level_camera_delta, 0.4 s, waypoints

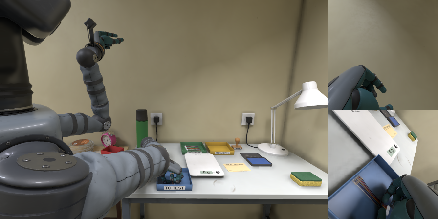R 38 471 639, 1 100 -9, 99 0 14, 3, tips 18 33 106, 19 59 107, 6 44 70, -10 40 63, -21 39 57. L -203 -164 747, 64 -21 73, 72 49 -49, 14, tips 15 -26 124, 15 -67 126, 6 -44 74, -10 -40 66, -21 -39 60. Camera 471, 0 20 98, 100 0 0

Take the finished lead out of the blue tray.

R499493500500500500497t501503499i500496499m500500495r500500497l500501497 L505520501502512505500t500500500i500500500m500500500r500500500l500500500
